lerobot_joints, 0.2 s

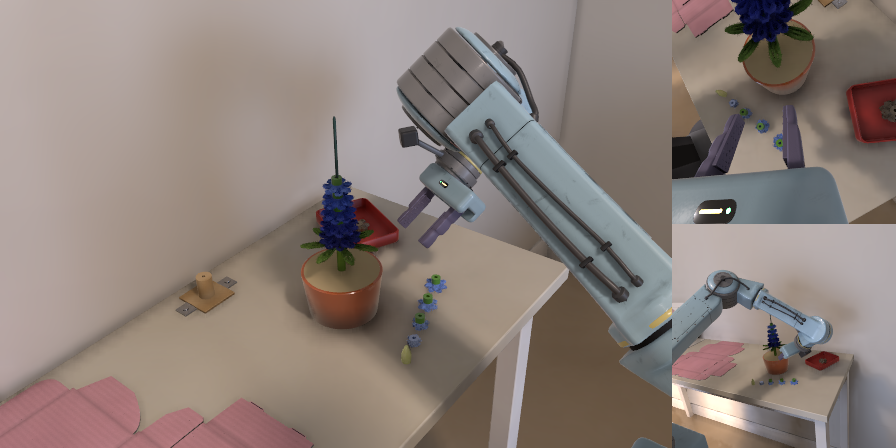R joints 6 59 -53 93 39 125 -14, 566 -208 115, 33 70 -64, 91 -41 2, 47. Torso joints 429. Camera 64 521 665, 56 -64 -53, -77 -64 -4
{"j1.pos": 6.3, "j2.pos": 58.6, "j3.pos": -53.5, "j4.pos": 93.1, "j5.pos": 38.8, "j6.pos": 125.0, "j7.pos": -13.9, "grip.pos": 66, "t1.pos": 428.5}

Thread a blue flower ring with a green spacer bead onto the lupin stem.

{"j1.pos": 10.5, "j2.pos": 62.3, "j3.pos": -51.0, "j4.pos": 92.4, "j5.pos": 39.7, "j6.pos": 123.2, "j7.pos": -17.3, "grip.pos": 65, "t1.pos": 428.6}
